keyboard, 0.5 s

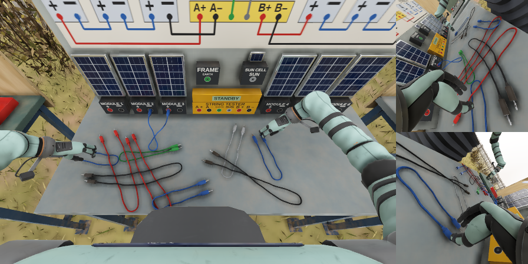R 301 581 392, -7 99 13, -97 -4 -24, 26, tips 13 20 105, 18 59 105, 3 58 106. L -409 542 268, -6 99 13, -90 0 -43, 26, tips 13 -20 105, 18 -58 105, 3 -58 105. Base. Head 0 54. Camera 631, 0 82 57, 100 0 0

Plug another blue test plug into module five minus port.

R> a1 f28 w1 k1 e1 x11 thumb 1 9 -2 index -1 -6 -1 middle 0 -5 -1
